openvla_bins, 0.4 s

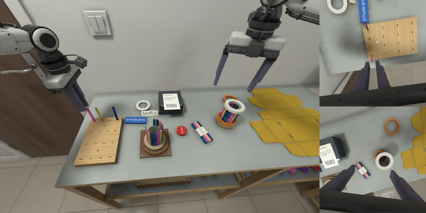R 272 -82 462, 0 70 71, 93 25 -25, 108. L -320 -1 518, 0 70 71, 8 71 -70, 18. Base. Camera 1320, 0 -70 -72

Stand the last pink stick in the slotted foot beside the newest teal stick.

128 128 128 128 128 128 214 127 136 136 128 128 128 36 128 128 128
